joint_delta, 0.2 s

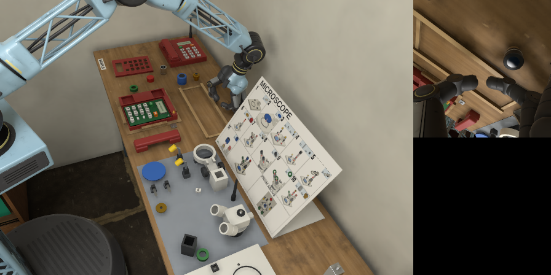R joints 2 63 -24 69 36 70 47, 818 -144 53, -18 27 -95, 12 -95 -29, 13, tips 0 -19 158, 30 124 158, 0 17 161, -30 121 160. Torso joints 492. Base. Camera 21 -802 933, 51 46 -72, 70 -71 5

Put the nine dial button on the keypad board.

R501502501498501501500501t500500500i500498501m500501500r500504496 B500500500
